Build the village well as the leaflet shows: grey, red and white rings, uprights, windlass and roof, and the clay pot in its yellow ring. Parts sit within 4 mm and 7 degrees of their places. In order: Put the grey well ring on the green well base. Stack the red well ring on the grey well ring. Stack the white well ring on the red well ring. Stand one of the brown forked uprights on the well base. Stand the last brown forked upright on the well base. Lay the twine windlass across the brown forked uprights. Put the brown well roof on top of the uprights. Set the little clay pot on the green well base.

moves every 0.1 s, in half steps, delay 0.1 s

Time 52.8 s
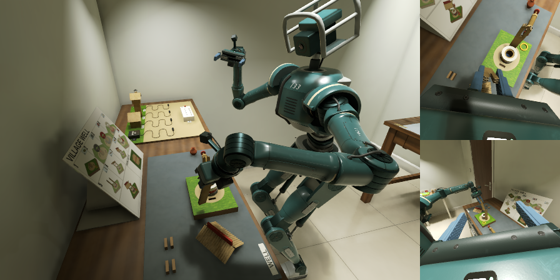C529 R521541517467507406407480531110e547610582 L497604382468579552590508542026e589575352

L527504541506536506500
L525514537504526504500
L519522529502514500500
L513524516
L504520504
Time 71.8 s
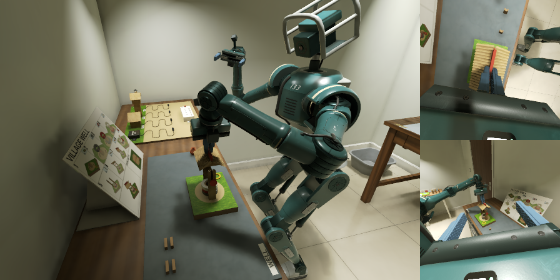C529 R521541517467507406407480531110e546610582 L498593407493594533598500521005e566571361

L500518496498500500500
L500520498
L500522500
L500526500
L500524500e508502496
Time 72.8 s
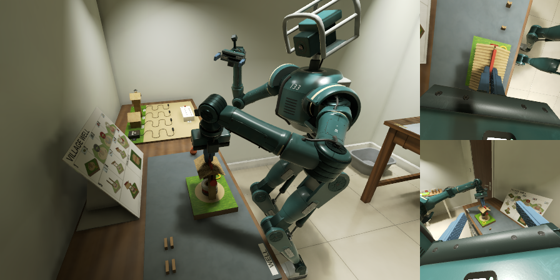C529 R521541517467507406407480531110e546610582 L498601406493594532598500521005e568573359

hold
L500502500498500500513
hold
hold
hold
L500492500
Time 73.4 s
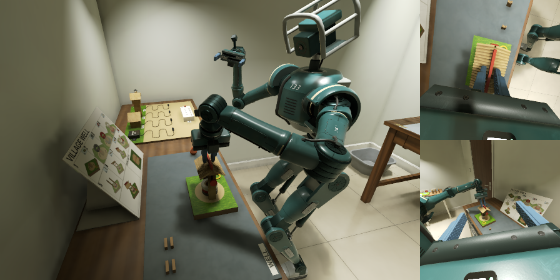C529 R521541517467507406407480531110e546610582 L498601406493595532598500521018e568573359

L500482500
L498466508502496500533
L493448524504490502500
L486456549504480502500
L477486577504470502500
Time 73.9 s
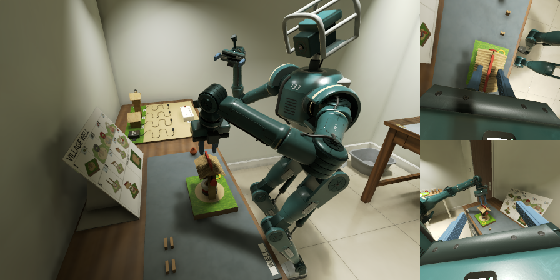C529 R521541517467507406407480531110e546610582 L497592411489594533596501529041e565570361

L471516595506464502500
L471534599506462502500
L473542595506462502500
L471544593506462504500
L471546591506462506500e461514535
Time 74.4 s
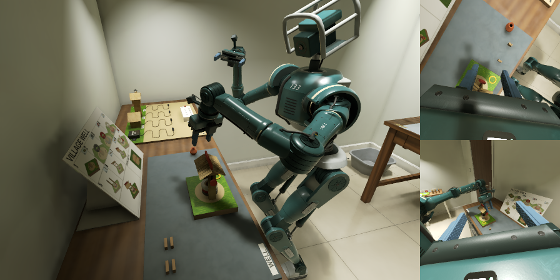C529 R521541517467507406407480531110e546610582 L490601437477592531581500559051e554573369

L473544591506462506500e459512539
L473544591506462506500e454514550
L473546591506462504500e452516556
L473546591506462506500
L473546589504462506500
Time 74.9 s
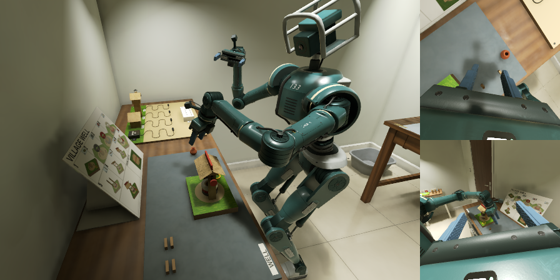C529 R521541517467507406407480531110e546610582 L483613461463589525556500583051e542577383

L477548583502466506500
L478548571502472506500
L486542551502482504500
L493534526
L498522508
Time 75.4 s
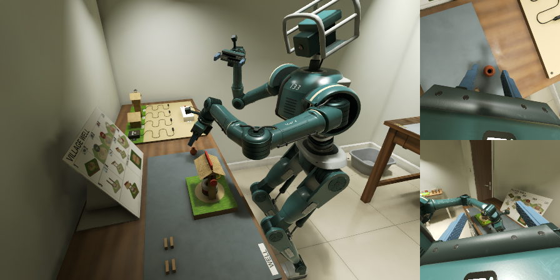C529 R521541517467507406407480531110e546610582 L479624477455587518537500593051e535583399

L500510500
hold
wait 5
L498500500
hold
hold
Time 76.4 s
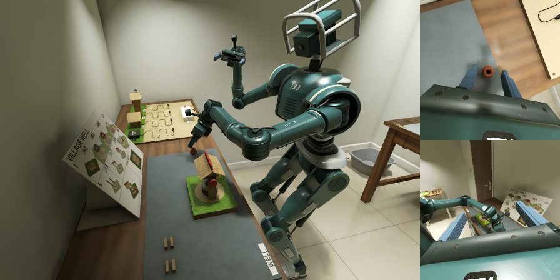C529 R521541517467507406407480531110e546610582 L478625477455587518537500593051e535583399

L500498500
hold
L500502500
L500512500
L502526500500500498500
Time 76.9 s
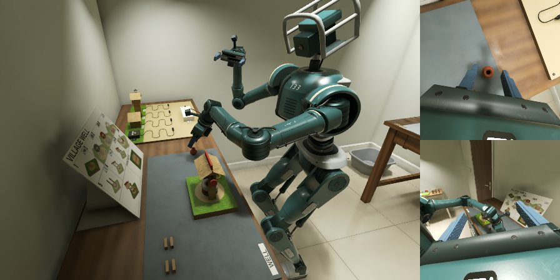C529 R521541517467507406407480531110e546610582 L478626477455587518537500593051e535584399

L502542500
L502552500
L502542500498500500500
L500526500
hold
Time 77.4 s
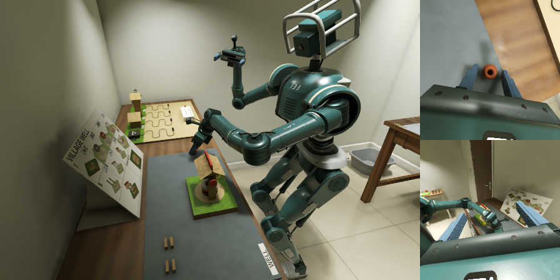C529 R521541517467507406407480531110e546610582 L479636477456588518537500593051e536588399

hold
hold
L500500500500500500480
hold
hold
hold
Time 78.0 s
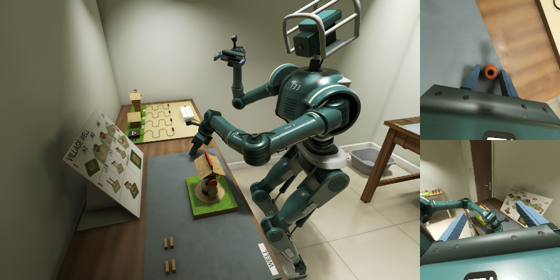C529 R521541517467507406407480531110e546610582 L478636477456588518537500593034e536589399

hold
hold
L500500500500500500497
L500500500500500500497
L500500500500500500497
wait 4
L500488500
L502474498500498500500
L508450492500490500500
L517434483502480500500
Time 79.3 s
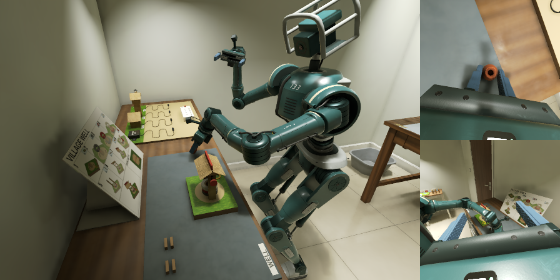C529 R520541517467507406407480531110e546610582 L479631477455588516534500594033e535586399

L541444461502472500500
L562466436500468500500
L569484417500466500500
L567492410500466500500e540494435
L561498402500466500500e548492430
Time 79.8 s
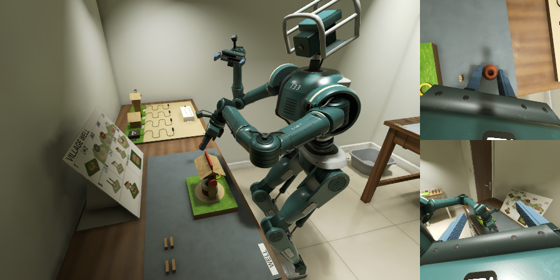C529 R521541517467507406407480531110e546610582 L493622459452587504507499600033e542583385

L552498396498466500500
L542498392498466498500
L532500391500466498500
L525510401500472498500
L517518419500480500500
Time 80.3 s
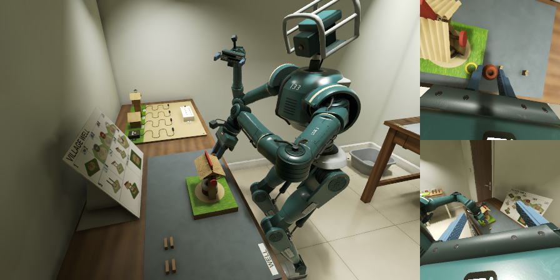C529 R521541517467507406407480531110e546610582 L503622432453588490477499597033e557582368

L508524454498490500500
L501524482498496500500
L500516498
L500506500
hold
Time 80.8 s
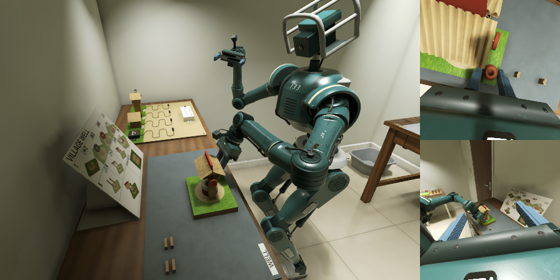C529 R521541517467507406407480531110e546610582 L504627426453587487472500596033e562583364

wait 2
L500506500500500498500
L502512498
L502516498
L502516500
L500516500
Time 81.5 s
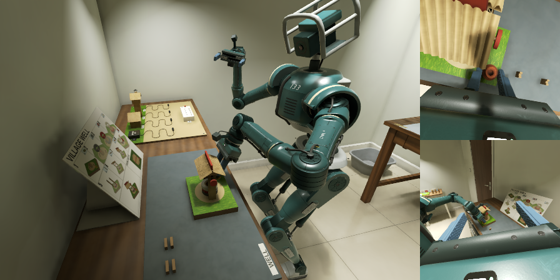C529 R521541517467507406407480531110e546610582 L504629425454588487473500596033e562584364

L500514500
hold
hold
hold
L500500500500500498513
hold
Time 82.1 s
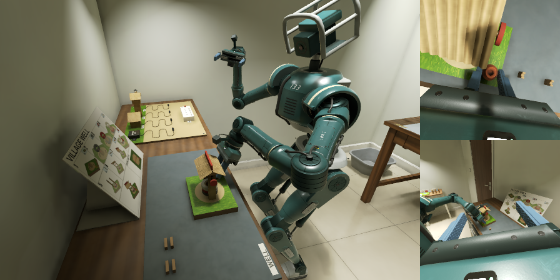C529 R521541517467507406407480531110e546610582 L505631425454588487472500596033e562585365

L500500500500500500500
hold
L502496502
L506488502
L512474508e494484502
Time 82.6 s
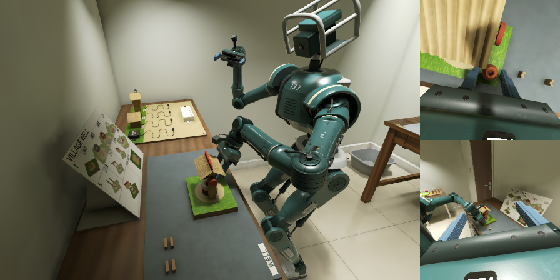C529 R521541517467507406407480531110e546610582 L505631426454588487472500596046e562584364

L519458515
L513446536
L502442560
L493446578
L487450585e424474569
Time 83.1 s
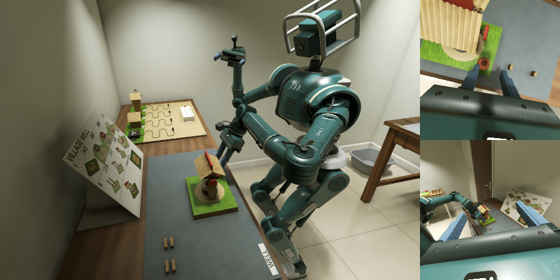C529 R521541517467507406407480531110e546610582 L507618435454588487473500596046e552580372

L483452589502500500500e430450571
L483452587e439428572
L485454581e453416572
L486462569e464440565
L490472552e476466551
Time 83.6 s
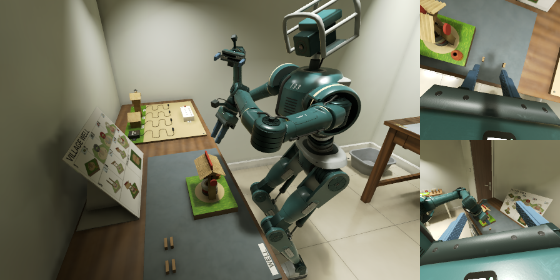C529 R521541517467507406407479531110e547610582 L504607455454588486472501596046e539566388

L493482534e487476530
L497490518e495482516
Le498494506
hold
hold
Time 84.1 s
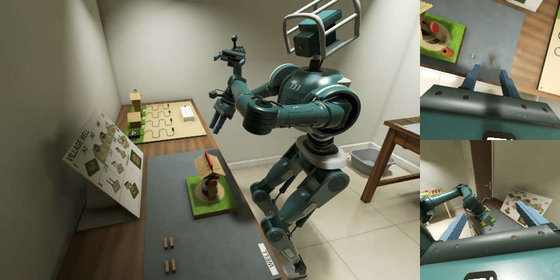C529 R521541517467507406407480531110e546610582 L503602464454588486472501596046e535560396

hold
hold
hold
hold
hold
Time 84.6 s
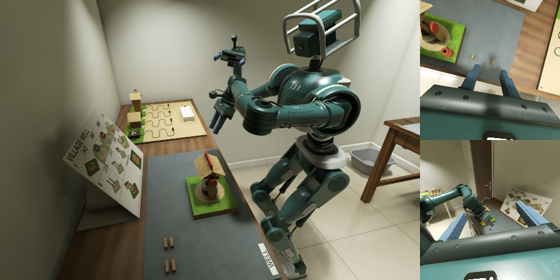C529 R521541517467507406407480531110e546610582 L503602464454588487473500596046e535560396

hold
hold
hold
hold
hold
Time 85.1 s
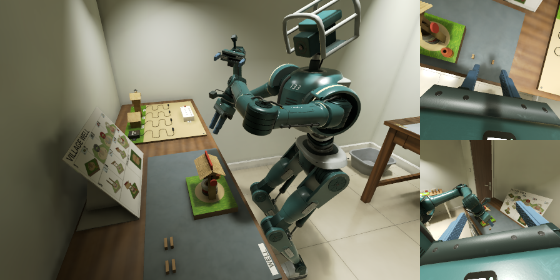C529 R521541517467507406407480531110e546610582 L503602464454588487473500596046e535560396

done
